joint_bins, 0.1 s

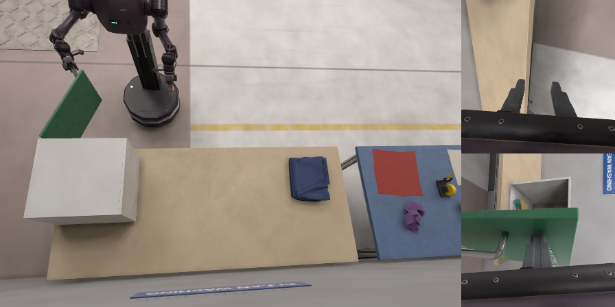R joints -38 17 36 133 -50 1 -56, 421 -269 1129, 85 46 -26, 22 12 97, 0. L joints -21 -9 19 134 -31 -66 -76, 448 277 1054, 69 3 -72, -72 -3 -69, 40. Torso joints 880. Base. Camera 1432 475 2686, -33 11 -94, 2 99 10

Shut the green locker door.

132 124 116 131 134 116 124 0 128 128 128 128 128 128 128 92 128 128 128 128
